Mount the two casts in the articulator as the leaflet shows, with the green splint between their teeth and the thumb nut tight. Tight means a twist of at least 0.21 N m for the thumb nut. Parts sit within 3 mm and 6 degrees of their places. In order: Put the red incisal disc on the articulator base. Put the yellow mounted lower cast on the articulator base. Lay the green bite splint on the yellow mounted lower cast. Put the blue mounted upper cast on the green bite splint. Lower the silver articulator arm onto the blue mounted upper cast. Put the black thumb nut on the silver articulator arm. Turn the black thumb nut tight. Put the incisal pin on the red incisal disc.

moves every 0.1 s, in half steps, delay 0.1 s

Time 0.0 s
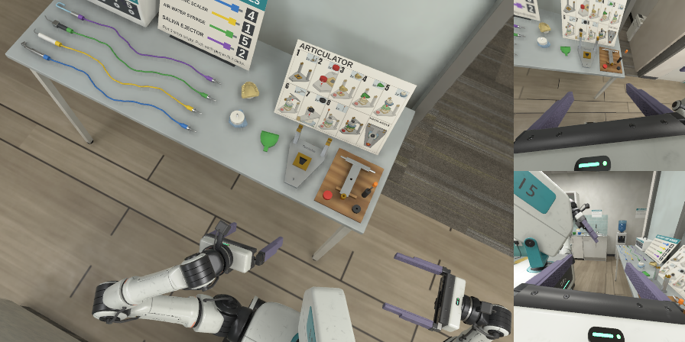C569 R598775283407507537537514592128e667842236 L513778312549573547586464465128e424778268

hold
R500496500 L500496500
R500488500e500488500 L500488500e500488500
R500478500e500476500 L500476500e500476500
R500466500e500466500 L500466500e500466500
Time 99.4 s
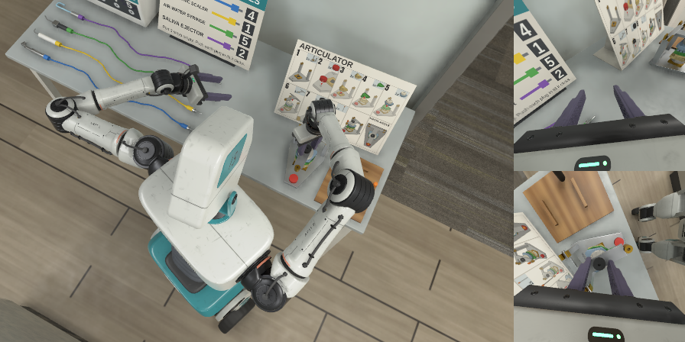C569 R557826395500600501414501449040e565729326 L486828454569564533543500410069e372781399

R500502500500396500500
R499500502500394500500
R502500501501394498500
R500500500501396498500
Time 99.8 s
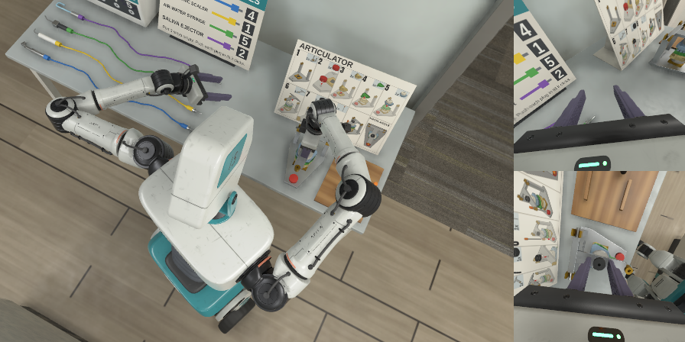C569 R557826396500600501474500403040e570734325 L487828454569564533543500410069e372781399

R498500499500396500500
R500500500500394500500
R500502500500394500500e511516497
R500500500500396500500
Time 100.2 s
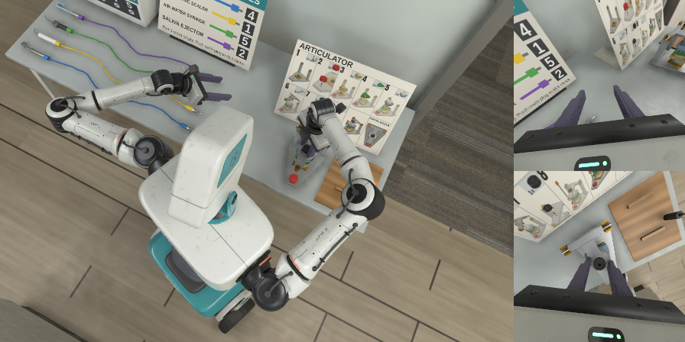C569 R557826396500600500552500414040e575739325 L487828454569564533543500410069e372781399

R500500500501396498500
R500500500501394498500
R500502500500394500500
R500500500500396500500
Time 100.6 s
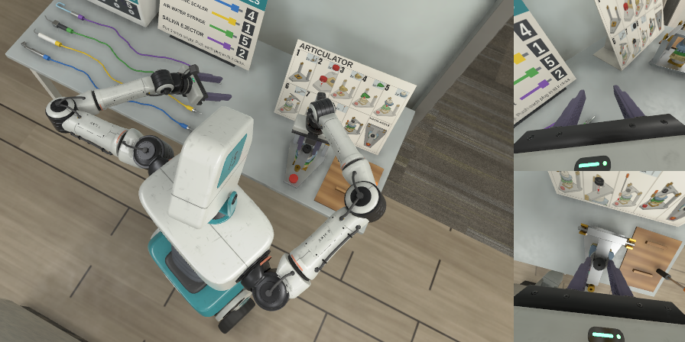C569 R557826396501600500598500478040e577743325 L487828454569564533543500410069e372781399

R500500500500396500500
R500500500500394500500e506512500
R500500500500394500500
R498500499500396500500
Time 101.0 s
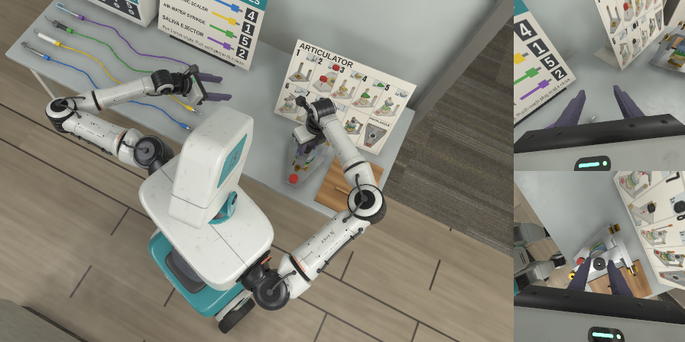C569 R557826396500600501583500555040e579747324 L487828454569564533543500410069e372781399

R500502500501396498500
R500500500501394498500
R500500500500394500500
R502500501500396500500
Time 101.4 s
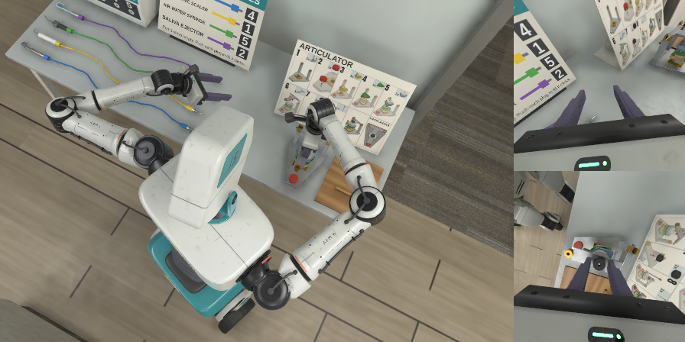C569 R557826396500600501518499598040e581751324 L487828454569564533543500410069e372781399

R502500501500396500500e502508501
R500500500501394498500
R498500499501396498500
R500500500500428500500
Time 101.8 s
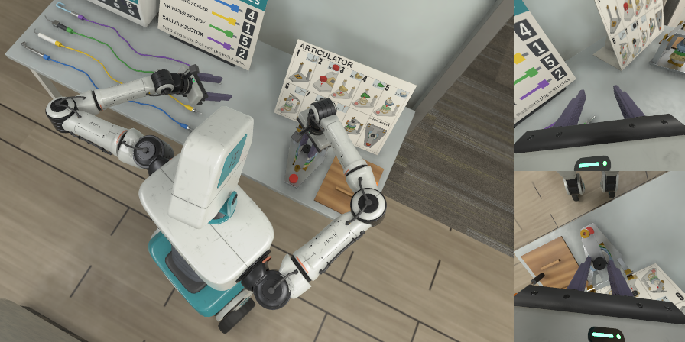C569 R557826396500600501442499581040e581753324 L486828454569564533543500410069e372781399

R500500500500470500500
hold
R500500500500500500460
hold
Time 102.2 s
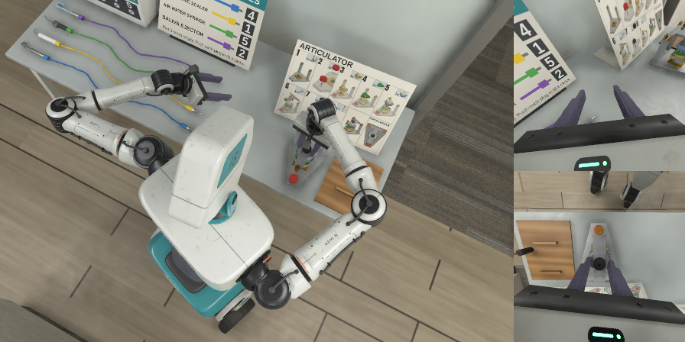C569 R557826396500600501418499558040e582755324 L487828454569564533543500410069e372781399

hold
hold
hold
hold
hold
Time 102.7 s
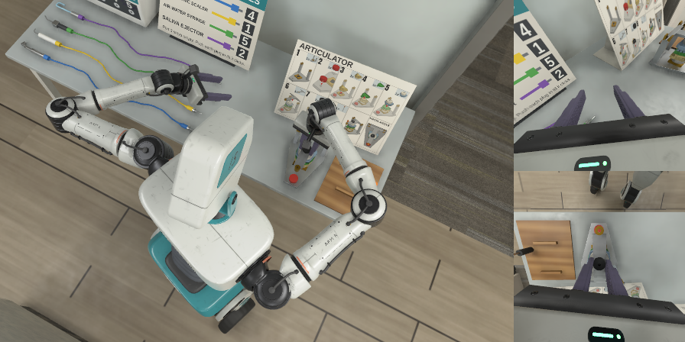C569 R557826396500600501419499558028e582755324 L486828454569564533543500410069e372781399

R500500500500532500500
R500500500500576500500
R500500500500602500500
R500500500499608502500e493482502
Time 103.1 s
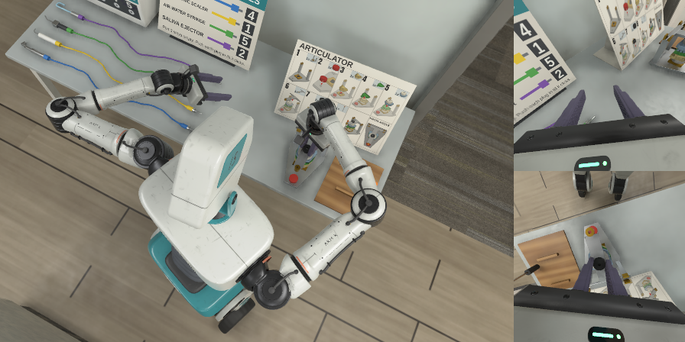C569 R557826396500600501446499584028e582754324 L486828454569564533543500410069e372781399

R500500500499608502500
R498500499500606500500
R498500499500606500500
R500500500499608502500
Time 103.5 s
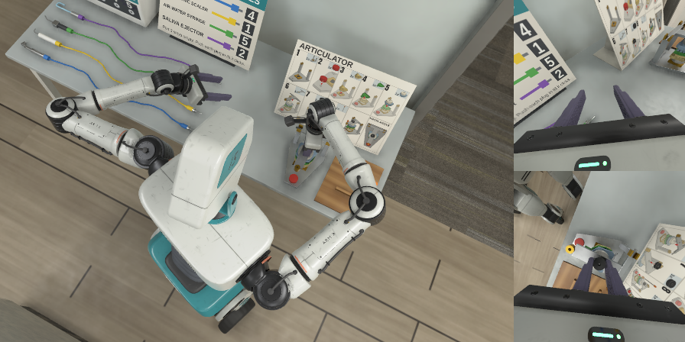C569 R557826396501600501524499597028e580751324 L487828454569564533543500410069e372781399

R499500502501608502500
R499500502501608502500e494482500
R499500502501608502500
R499502502502606501500
